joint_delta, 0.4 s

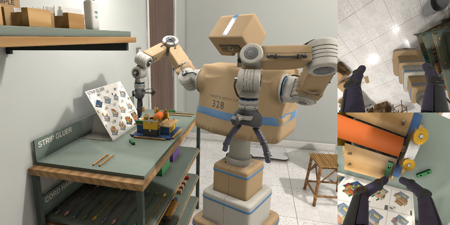R joints 41 135 -54 129 -63 21 62, 120 -560 943, 2 -2 -100, 77 63 0, 23, tips 0 -20 146, 0 20 146. L joints 125 26 -106 100 -84 29 -109, 391 220 995, 0 0 -100, 0 -100 0, 126, tips 0 75 146, 0 -74 147. Torso joints 441. Base. Camera 1228 627 1354, -73 -64 -24, -66 75 -1

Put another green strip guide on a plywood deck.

R493481540533528479248502t500499500i500500500 L500500500500500500500500 B500500500
